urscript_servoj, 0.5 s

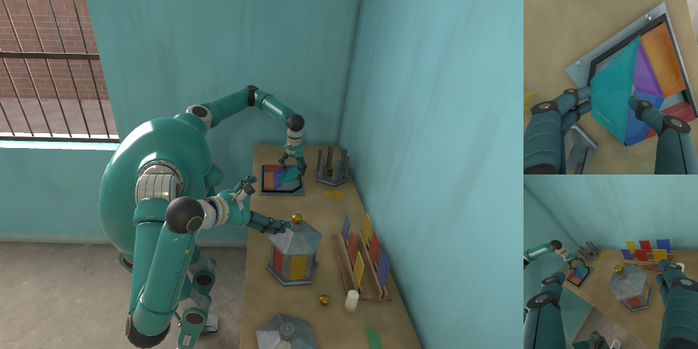R joints 19 57 65 134 112 -87 114, 344 -322 1157, 67 66 -34, 52 -75 -41, 126, tips 0 -75 146, 12 74 147, -12 74 147. L joints 92 78 -71 113 -87 83 -158, 461 256 891, 0 -1 -100, -83 56 0, 50, tips 0 33 145, 12 -33 147, -12 -33 147. Torso joints 428. Base. Camera 332 -951 1627, 0 85 -53, 100 1 2
servoj([0.3400, 0.9982, 1.1412, 2.3452, 1.9619, -1.5199, 1.9884]) # right
rq_move(0) # right
set_thumb([0.000, -0.075, 0.146]) # right
set_index([0.012, 0.074, 0.147]) # right
set_middle([-0.012, 0.074, 0.147]) # right
servoj([1.6093, 1.3622, -1.2314, 1.9714, -1.5144, 1.4512, -2.7540]) # left
rq_move(155) # left
set_thumb([0.000, 0.033, 0.145]) # left
set_index([0.012, -0.033, 0.147]) # left
set_middle([-0.012, -0.033, 0.147]) # left
set_torso([0.428])
set_base([0.000, 0.000, 0.0000])

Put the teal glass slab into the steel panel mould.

servoj([0.3389, 0.9955, 1.1407, 2.3453, 1.9612, -1.5205, 1.9865]) # right
servoj([1.6020, 1.3242, -1.2389, 1.9789, -1.5379, 1.4456, -2.9022]) # left
rq_move(185) # left
set_thumb([0.000, 0.013, 0.140]) # left
set_index([0.012, -0.017, 0.143]) # left
set_middle([-0.012, -0.017, 0.143]) # left
